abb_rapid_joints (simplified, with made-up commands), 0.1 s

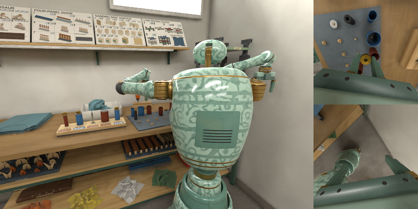R joints 111 -20 63 124 10 140 15, 319 -419 267, 0 0 -100, 0 -100 0, 110. L joints 94 65 -67 97 -141 133 82, 504 393 163, 1 0 -100, 99 17 1, 30. Torso joints 248. Base. Camera -737 209 445, 96 7 -26, 7 -100 -1
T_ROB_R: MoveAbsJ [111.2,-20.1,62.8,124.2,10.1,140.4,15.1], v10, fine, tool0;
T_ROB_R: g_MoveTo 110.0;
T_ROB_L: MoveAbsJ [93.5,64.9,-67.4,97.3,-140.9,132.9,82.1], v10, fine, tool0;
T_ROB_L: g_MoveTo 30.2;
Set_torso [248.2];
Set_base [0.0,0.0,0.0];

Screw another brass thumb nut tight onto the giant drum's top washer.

T_ROB_R: MoveAbsJ [111.0,-20.1,62.8,124.3,10.3,140.4,15.1], v10, fine, tool0;
T_ROB_L: MoveAbsJ [89.1,73.9,-63.1,98.8,-140.8,133.5,98.7], v400, fine, tool0;
T_ROB_L: g_MoveTo 20.3;
Set_base [0.2,-0.2,0.0];
